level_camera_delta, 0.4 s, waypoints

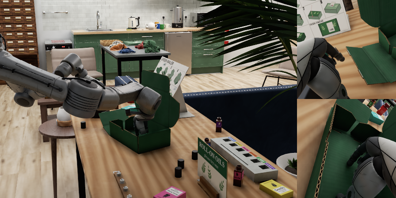R -40 556 1408, 1 100 0, -26 0 97, 42, tips 12 11 130, 16 91 132, 7 47 80, -11 44 71. L -245 461 1644, 9 96 -25, -86 -5 -50, 74, tips 9 11 133, 17 -112 134, 6 -47 80, -11 -44 71. Base. Camera 571, 0 26 97, 100 1 0

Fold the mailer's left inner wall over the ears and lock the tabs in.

R498518499499500501499t500500500i500499501m500500500r500500500 L500530495500501500500t500500500i500500500m500500500r500500500 B500500500
